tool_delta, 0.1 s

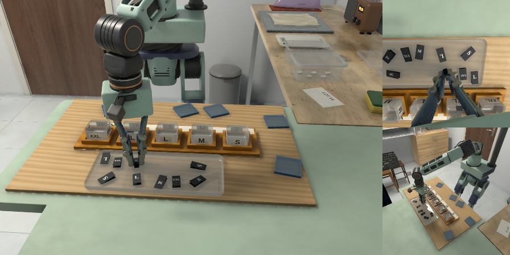R -128 455 554, 0 100 0, -98 0 -19, 11. Base. Camera 492, 0 56 83, 100 0 0

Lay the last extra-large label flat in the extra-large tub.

R500500490500500498498 B500500500
